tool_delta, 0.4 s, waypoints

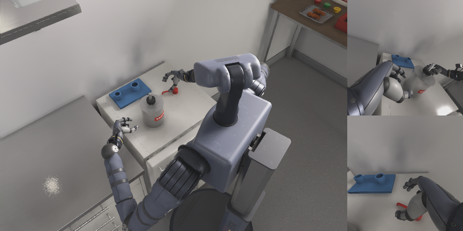R -69 1143 1114, -62 76 -17, -36 -9 93, 66, tips 15 6 125, 24 87 125, 6 87 125, -10 40 66, -22 39 59. L -227 1054 774, 68 44 59, 65 2 -76, 22, tips 15 -21 124, 15 -73 125, 6 -44 74, -10 -41 66, -21 -39 60. Base. Camera 1220, -2 79 61, 100 3 0

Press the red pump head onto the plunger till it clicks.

R421483469486518528500t500500500i500500500m500500501r500500499l501500500 L500500500500500500501t500499500i500501500m500500500r500500500l500500500 B500500500
